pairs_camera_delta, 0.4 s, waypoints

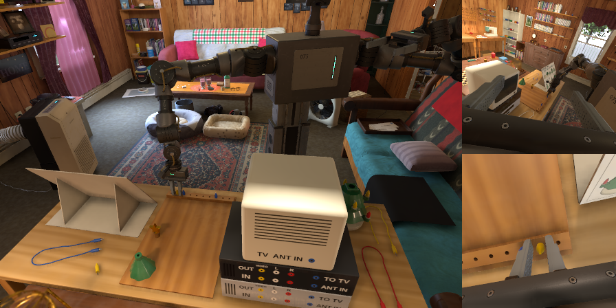R -244 172 1222, 1 91 42, -98 -6 17, 22. L 499 -347 888, -94 30 -15, -29 -51 81, 110. Camera 1600, -3 -84 -54

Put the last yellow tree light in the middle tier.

R: position x=+0 y=+0 z=+0 grip=-17 | L: position x=+0 y=+0 z=+0 rotation rx=+0.0 ry=-0.1 rz=+0.0
